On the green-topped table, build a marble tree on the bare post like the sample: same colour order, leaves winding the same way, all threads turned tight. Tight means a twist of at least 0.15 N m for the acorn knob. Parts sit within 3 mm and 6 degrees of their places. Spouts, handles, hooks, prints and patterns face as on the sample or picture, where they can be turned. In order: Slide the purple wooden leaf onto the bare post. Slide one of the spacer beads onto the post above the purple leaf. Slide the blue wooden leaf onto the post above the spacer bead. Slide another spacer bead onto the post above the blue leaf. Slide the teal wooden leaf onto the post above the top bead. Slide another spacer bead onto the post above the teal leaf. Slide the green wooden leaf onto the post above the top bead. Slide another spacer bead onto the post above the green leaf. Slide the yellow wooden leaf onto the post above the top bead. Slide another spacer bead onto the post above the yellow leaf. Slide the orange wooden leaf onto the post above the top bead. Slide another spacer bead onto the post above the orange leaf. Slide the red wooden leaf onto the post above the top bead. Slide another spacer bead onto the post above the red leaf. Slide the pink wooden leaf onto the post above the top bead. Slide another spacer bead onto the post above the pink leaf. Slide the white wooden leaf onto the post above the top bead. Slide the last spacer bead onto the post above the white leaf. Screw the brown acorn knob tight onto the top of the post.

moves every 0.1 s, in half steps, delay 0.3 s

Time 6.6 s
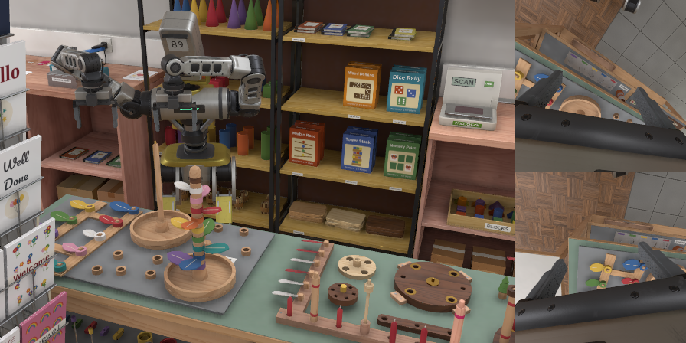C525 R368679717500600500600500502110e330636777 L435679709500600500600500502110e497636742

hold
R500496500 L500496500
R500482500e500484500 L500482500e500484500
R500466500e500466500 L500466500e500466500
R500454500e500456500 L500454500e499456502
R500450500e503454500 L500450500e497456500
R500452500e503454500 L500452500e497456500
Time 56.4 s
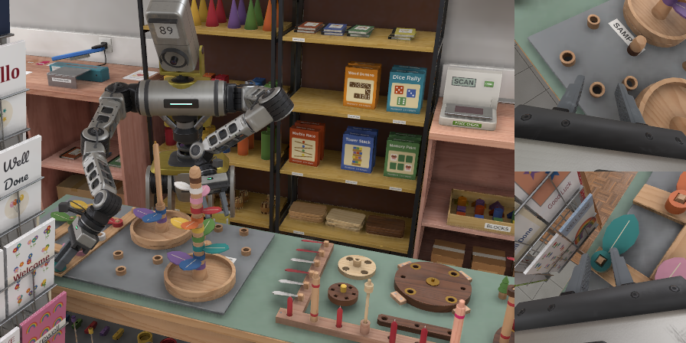C525 R365730587437572471463504593031e377674669 L471724642525569432407500464048e516644673

R500496500502500504500
R500490500503500510500
R500480500504500511500
R500464500
R501460498500492500500
R504470501500480500500
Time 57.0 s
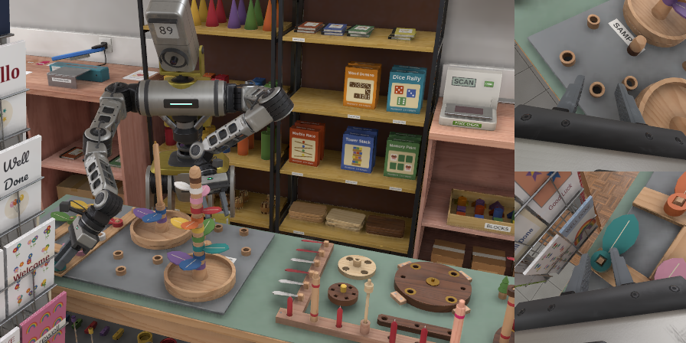C525 R365729587435571472463503593031e380674669 L471724642525569432407500464048e516644673

R506480505500470500500
R510478510500464500500
R513472512500462500500
R517470515500460500500
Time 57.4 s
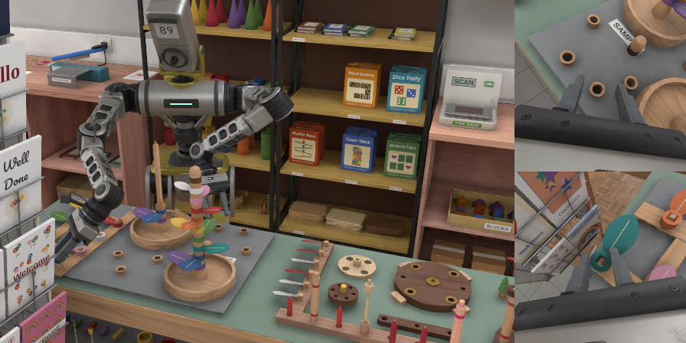C525 R366722587435569468456500590031e373670669 L471724642525569432407500465048e516644673

R519470514501460498500
R519470514501462498500
R519470514500462500500e451472523 Le500500500
R519470514500462500500
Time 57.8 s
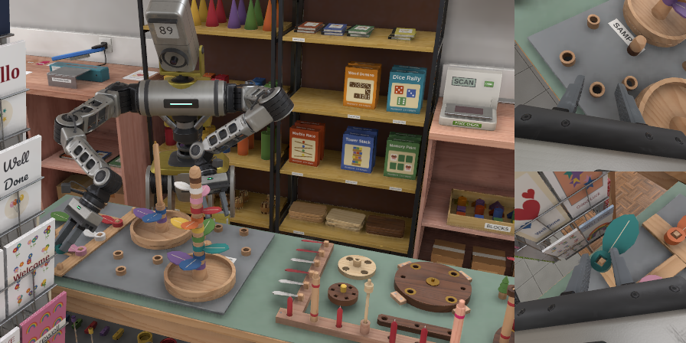C525 R368717589444568453436500577031e356663673 L471724642525569432407499465048e516644673

R519470514500462500500
R519470514500460500500
R519470514500460500500
R521470515500462500500
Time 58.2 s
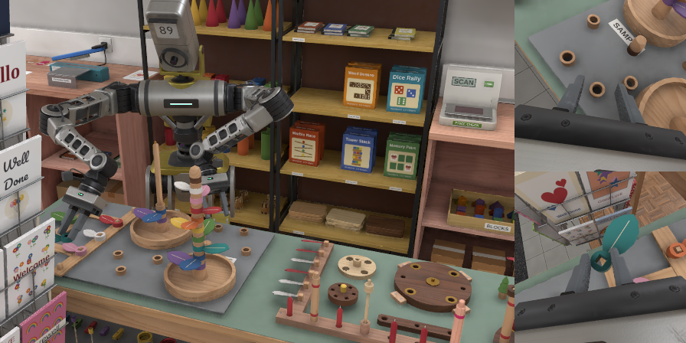C525 R372711592460568439417500555031e345658678 L471724642525569432407499465048e516644673

R521470515500462500500
R519472514501462498500
R519472514501462498500
R519472514500460500500
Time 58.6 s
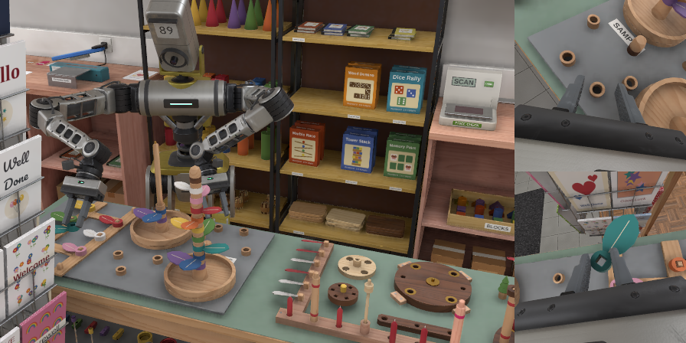C525 R377703596481568429403500526031e336655685 L471724642525569432407500464048e516644673

R519474514500460500500e475488527
R521474513500462500500e481488523
R521474513500462500500e487488518
R522476514500460500500
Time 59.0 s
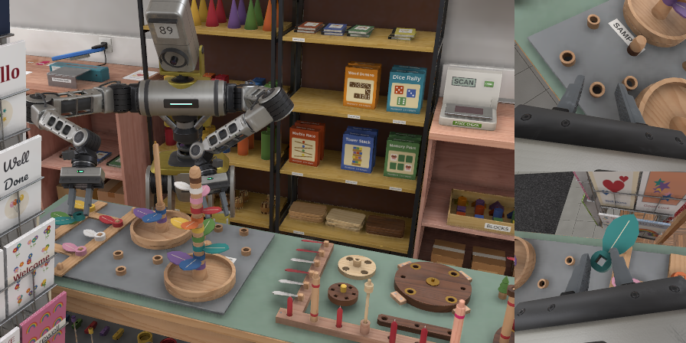C525 R381697599503569427400500497031e329653691 L471724642525569432407499464048e516644673

R521474515500460500500
R524474515500462500500
R524472515500462500500
R525474516500460500500
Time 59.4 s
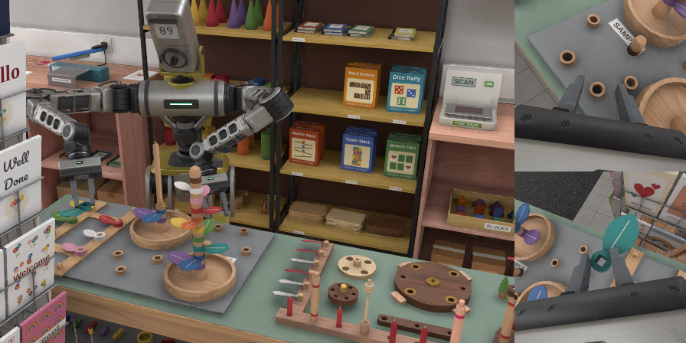C525 R385692602521569430404500472031e326651695 L471724642525569432407499464048e516644673

R527474517500460500500
R529472519500460500500
R530472520500460500500
R530470520500460500500
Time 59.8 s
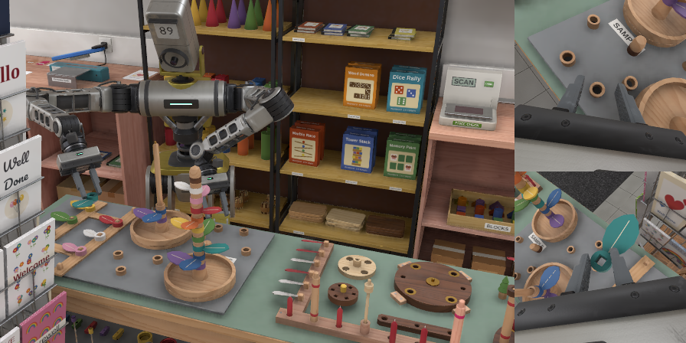C525 R391686606542569441418500443031e325651696 L471724642525569432407499464048e516644673

R532468521499462502500
R533468522499462502500
R534466525500460500500
R535466526500460500500
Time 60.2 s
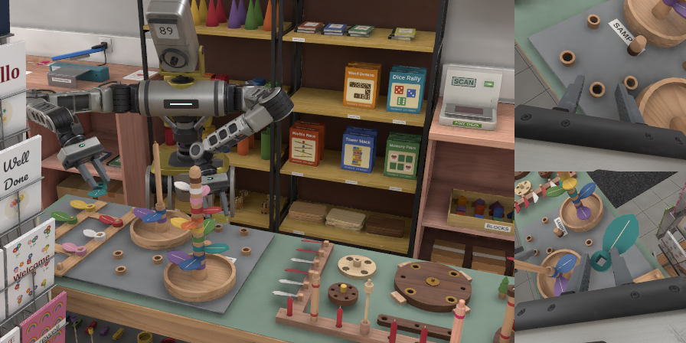C525 R397680610558568455438501421031e326652694 L471724642525569432407500464048e516644673

R535464526500462500500
R537462527500462500500
R537462527500462500500
R537464527500462500500
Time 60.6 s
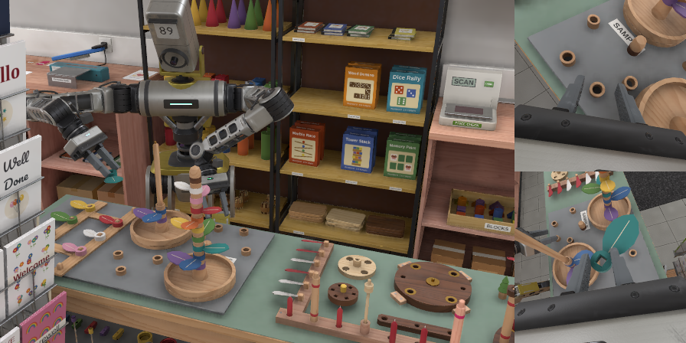C525 R404672615568569474464500407031e331652690 L471724642525569432407500464048e516644673

R536464529500462500500
R534464528500460500500
R533466526500460500500e549478474
R531470525500462500500e551478475
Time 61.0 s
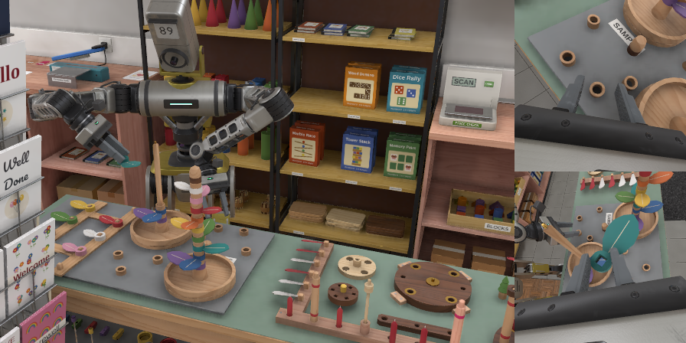C525 R412664621573569494491500400031e338650684 L471724642525569432407500464048e516644673

R528476523500464500500e551482478
R521482518500466500500 L500500500
R513488512500472500500
R507494508500480500500
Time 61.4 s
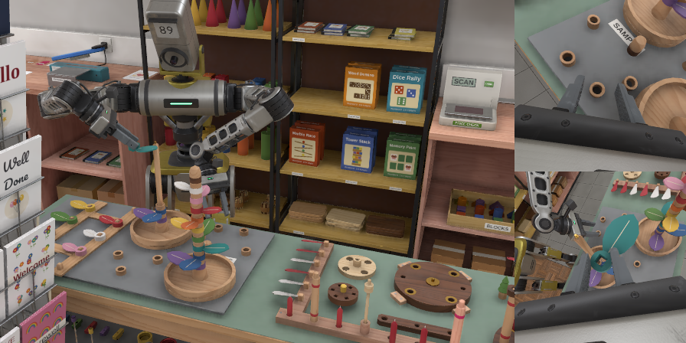C525 R419657627571569515521500402031e348645678 L471724642525569432407500464048e516644673

R504498505500488500500
hold
hold
hold
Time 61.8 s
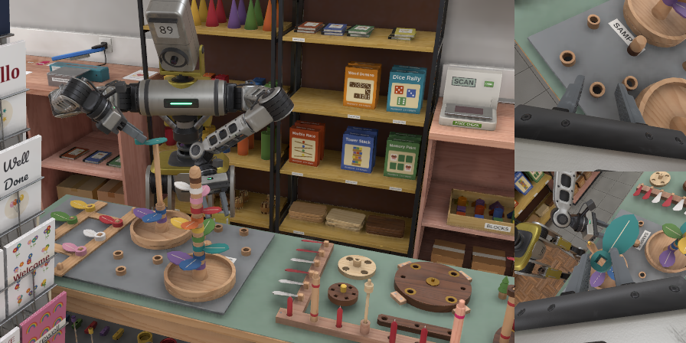C525 R422654630567569529540500408031e358643675 L471724642525569432407500464048e516644673

R519504519 L502516494498498499500
R537508537499498502500 L504532488
R540510540 L504538491
R533508532 L504532495
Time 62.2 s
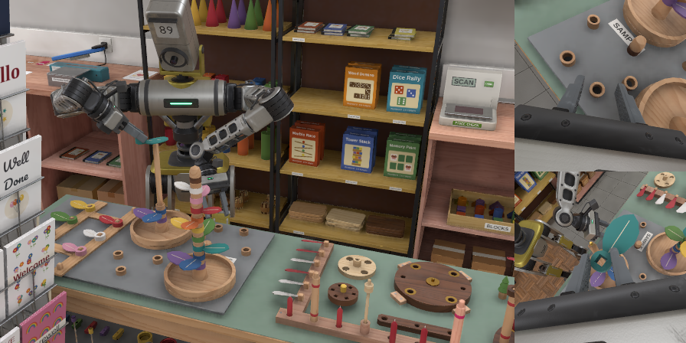C525 R423654630566569531543500410031e359643674 L471724642525569432407499464048e516644673

R519512519 L500522500
R505518506 L500514500500500500460
R498524499 L500508500500500500460
R498526499 L500502500500500500470
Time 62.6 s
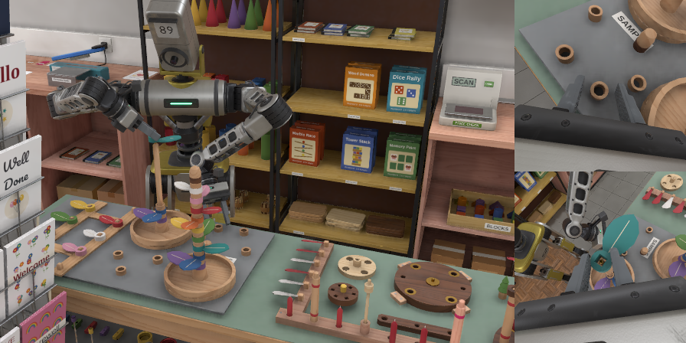C525 R431656638565569531544500410031e356645675 L472731641526569432407500464048e515649671

R500534500
R500544500
R500558500 L500496500
R498572499 L500488500
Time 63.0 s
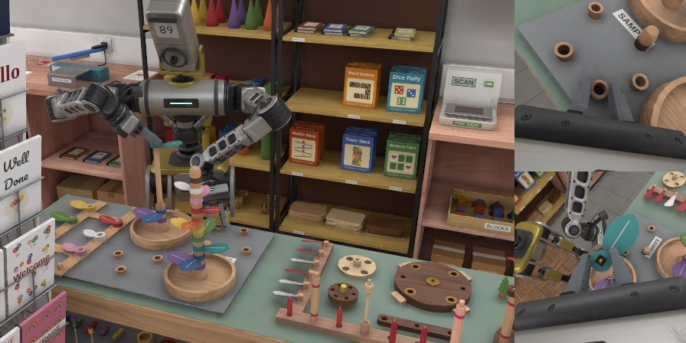C525 R431661639565569531544500410031e354647675 L472732641526568432407500464026e514651671

R498584499 L500472500
R500592500e488538503 L500458500500502500500e503466510
R500598500e489540502 L496450499500510500500
R500596500e496538499 L491446498501516498500
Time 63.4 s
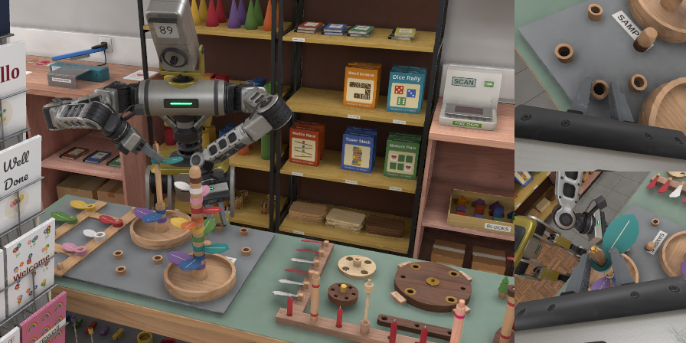C525 R431673639565569531544500410031e351654675 L472731641526569432407500464026e515650671

R500584500e496538502 L485442497500522500500
R500570500500500500500 L482436497500524500500
R500554500 L479432495500526500500
R500540500 L479434495500524500500
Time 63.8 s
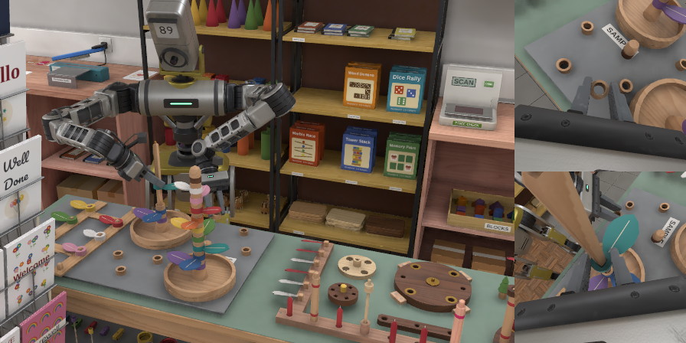C525 R431695639565569532544500410031e349662676 L471720640521569430404500472026e517641674

R498526499 L476434495500524500500
R500514500500500500521 L475436497500526500500e525462533
R500506500 L477436498500526500500e524464535
L477438501500526500500e524470535
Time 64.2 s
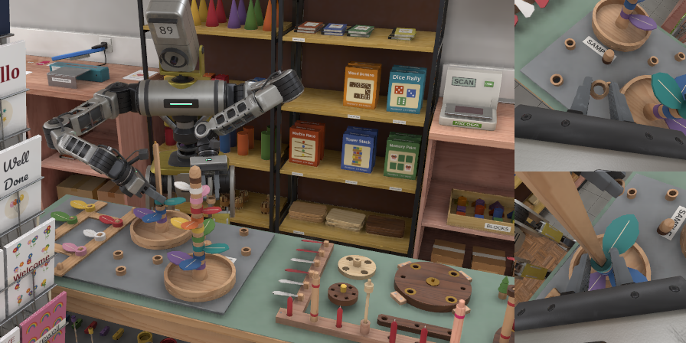C525 R431706639565569532544500410031e349669677 L466706639507569428401500490026e524632680

R500496500 L476440502500526500500e525474533
R498490499 L474440501500526500500e522478531
R494478495 L474440501500524500500e519480529
R480470493 L472440504499524502500e515484526
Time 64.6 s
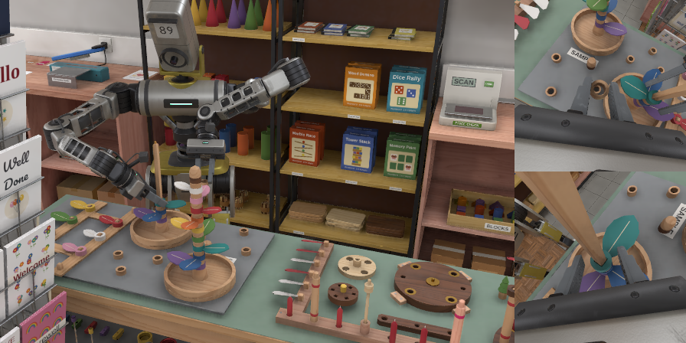C525 R431707639565569532544500410052e349670677 L461692639493569428400500510026e529625687

R453474493500508500500 L471440506499526502500e514484525
R428484494500516500500 L468440506500526500500
R410498501501522498500 L465442507500526500500
R405510507500524497500 L462442507500526500500
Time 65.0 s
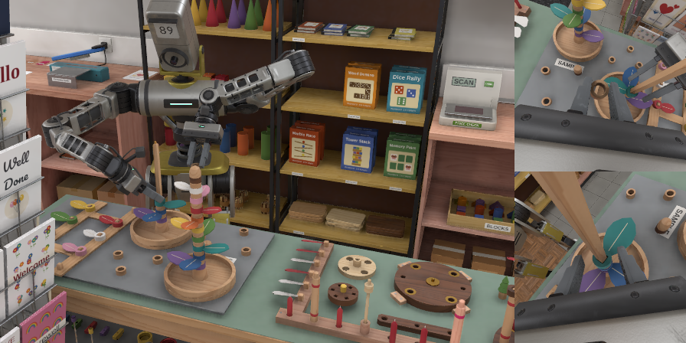C525 R429703638565569532544500410052e348668677 L456681640482569430403500525026e533621694

R403522513498520499500 L462442507500524500500
R405530522500516500500 L460442508500524500500
R405534524501512498500 L461450506500524500500
R407534526501510498500e452500562 L465458504500520500500
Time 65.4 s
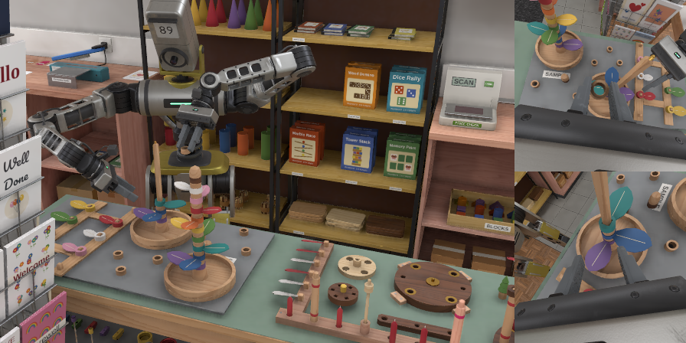C525 R409703638570568520528499404052e334668687 L448666641467569435411500546026e535618697

R407532526500508500500 L474474501500516500500e490494497
R407532526500508500500 L483486500500512500500
R407534526500508500500
R408534524500508500500
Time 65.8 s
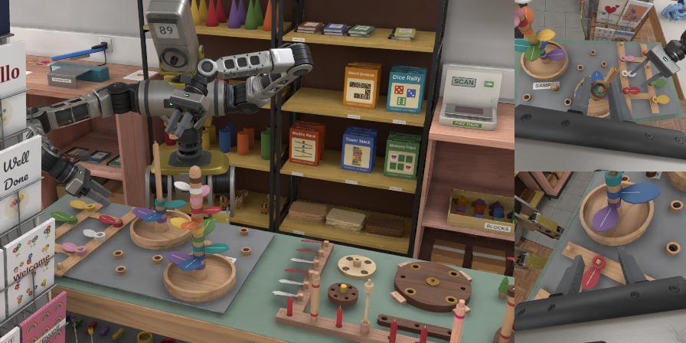C525 R388710643572568514519499402052e321669701 L440656643457569442420500559026e533617697

R413530523500506500500 L500500500
R426528520500506500500
R445524514500506500500
R463520510500504500500
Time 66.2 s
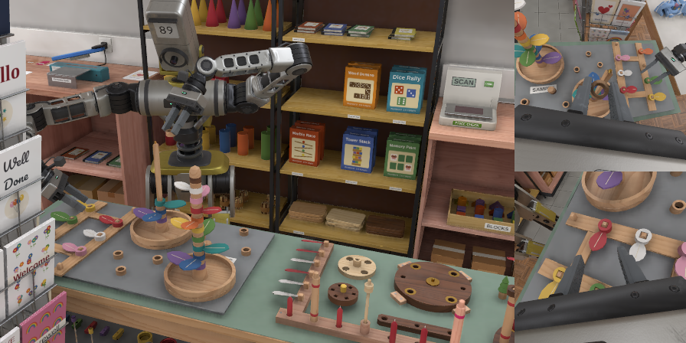C525 R368717649573568509513499401052e314669713 L438655643455569443422500563026e532616697

R482510504500502500500
R494504501
hold
hold
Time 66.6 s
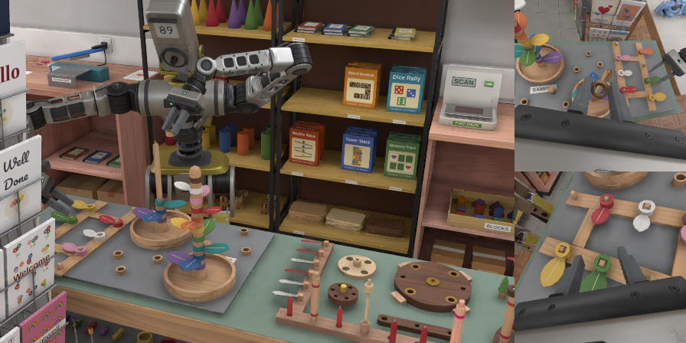C525 R357722652574567506510498400052e312669718 L438655643455569443422500562026e532616697

R509516502498500499500 L476504485
R515532503498500496500 L454508471
R512538501 L448508469
R504534501 L458508476
R502522501 L478510486
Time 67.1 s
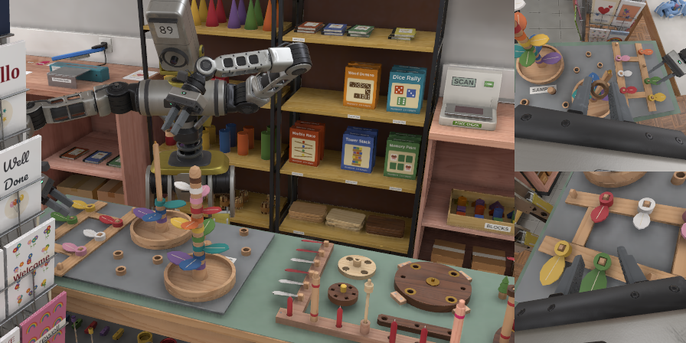C525 R357722651574567506509498400052e312670719 L438655642455569443422500562026e530616695

R500514500500500500460 L494518495
R501506498500500500460 L500522500
R500502500500500500460 L502526501
L502532501
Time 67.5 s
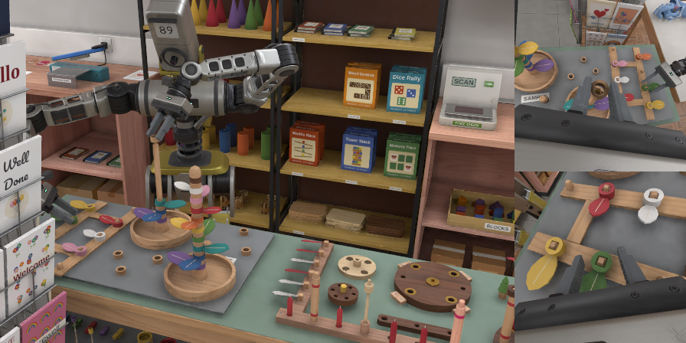C525 R359730652575566505509497400052e313672718 L428657637455569443422500562026e521615690

L500540500e499508494
R500496500504500505461 L500554500e497510490
R500486500506500509500 L500566500e496516485
R500470500502500507500 L500578500e494524478
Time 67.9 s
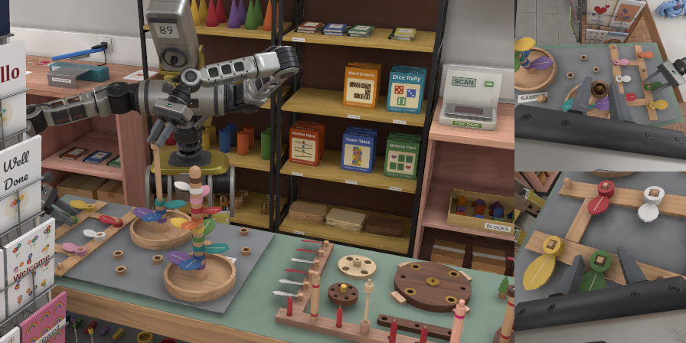C525 R359731652575566505509497400040e313672718 L428663637455569443422500562026e522617689

R502460501500502503500 L500586500e493534472
R508458499500510500500 L500590500e493540470
R516462499500518500500 L499588502e491546468
R527456497500526500500 L500578500e494548471
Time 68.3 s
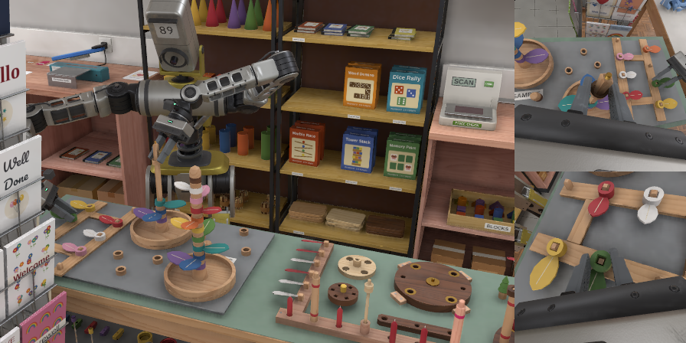C525 R359729652572569507509500400030e313671718 L428674636455569443422500562026e520620686

R534448498501528498500 L502566501e495544476
R538444496501528498500 L502550501e497534483
R541444495500528500500 L500538500e497526488
R541444495498528499500 L500524500
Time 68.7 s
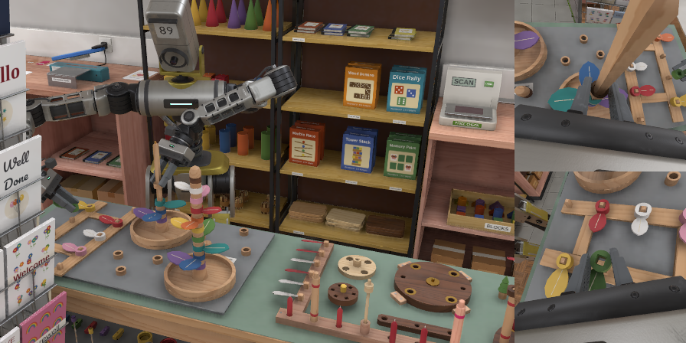C525 R363719652572569498497500400030e311668723 L428695636455569443422500562026e519630679

R541444495498528499500 L500512500500500500521
R542446494500528500500 L500504500
R542448494500528500500
R542450494501530498500 L500496500
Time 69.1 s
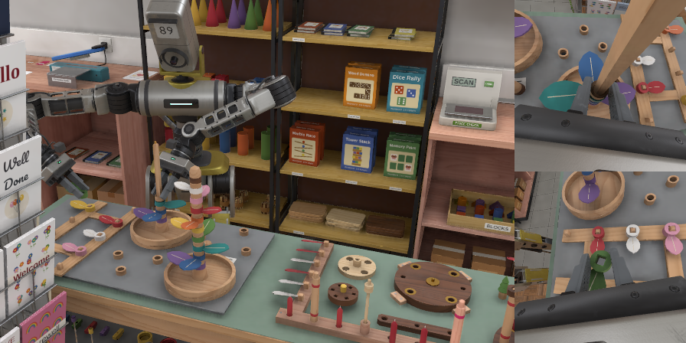C525 R371707651570569483476500403030e309664728 L428704636455569443422500562026e518636676

R540450492501530498500 L502490501
R540452492500528500500 L505478506
R542454494500528500500 L513470512500502500500
R544454495501530498500 L533466519500512500500
